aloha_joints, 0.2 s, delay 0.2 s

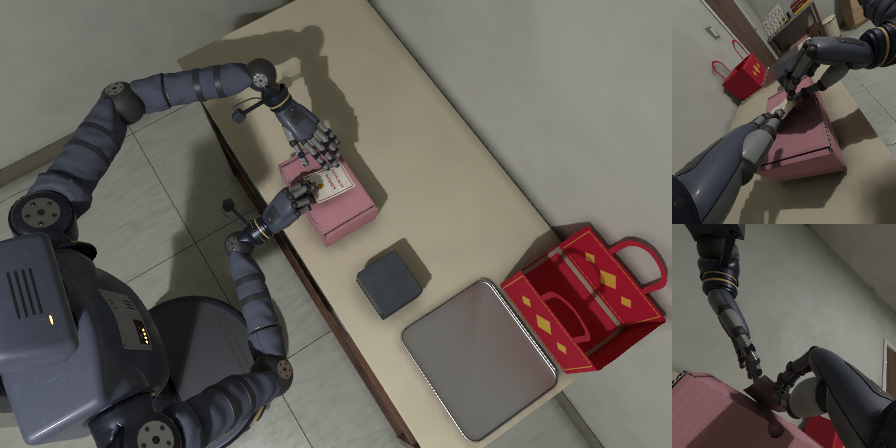R joints 42 0 -82 82 -67 -77 95, 579 126 897, 94 6 -34, 34 1 94, 0, tips 16 40 124, 23 52 125, 8 50 125, -10 43 56, -22 42 50. L joints 68 48 -67 72 108 -66 -57, 616 248 867, 3 -8 -100, -34 94 -9, 30, tips 55 -104 74, 26 -143 97, 4 -154 102, -17 -145 97, -40 -123 85. Torso joints 627. Base. Camera 386 -314 2054, 16 27 -95, 86 -50 0
[1.191, 0.837, -1.162, 1.248, 1.891, -1.146, -0.992, 0.31, 0.055, -0.104, 0.074, 0.026, -0.143, 0.097, 0.004, -0.154, 0.102, -0.017, -0.145, 0.097, -0.040, -0.123, 0.085, 0.727, -0.005, -1.437, 1.437, -1.167, -1.342, 1.659, 0.00, 0.016, 0.040, 0.124, 0.023, 0.052, 0.125, 0.008, 0.050, 0.125, -0.010, 0.043, 0.056, -0.022, 0.042, 0.050, 0.627, 0.000, 0.000, 0.000]

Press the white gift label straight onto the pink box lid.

[1.124, 0.829, -1.178, 1.267, 1.879, -1.070, -1.012, 0.31, 0.056, -0.104, 0.075, 0.027, -0.142, 0.098, 0.004, -0.153, 0.102, -0.017, -0.145, 0.097, -0.040, -0.123, 0.085, 0.717, -0.009, -1.443, 1.422, -1.177, -1.345, 1.674, 0.00, 0.016, 0.055, 0.118, 0.022, 0.046, 0.122, 0.006, 0.039, 0.119, -0.010, 0.043, 0.056, -0.022, 0.042, 0.050, 0.628, 0.000, 0.000, 0.000]
